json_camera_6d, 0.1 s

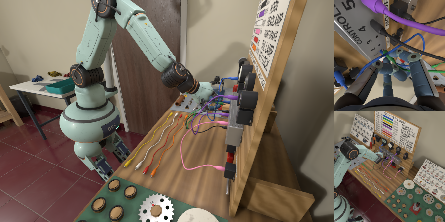R 229 -37 664, 81 37 46, -52 8 85, 18, tips 0 28 101, 12 1 143, -11 -1 143. Base. Camera 1305, -4 -88 -48
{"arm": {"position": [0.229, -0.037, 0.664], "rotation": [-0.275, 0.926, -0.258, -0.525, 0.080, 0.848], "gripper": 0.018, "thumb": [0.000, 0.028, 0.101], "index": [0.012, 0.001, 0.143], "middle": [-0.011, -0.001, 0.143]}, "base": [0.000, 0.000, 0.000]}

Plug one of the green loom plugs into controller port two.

{"arm": {"position": [0.233, -0.035, 0.663], "rotation": [-0.275, 0.926, -0.258, -0.525, 0.080, 0.848], "gripper": 0.003, "thumb": [0.000, 0.028, 0.102], "index": [-0.006, -0.002, 0.134], "middle": [0.006, -0.001, 0.134]}, "base": [0.000, 0.000, 0.000]}
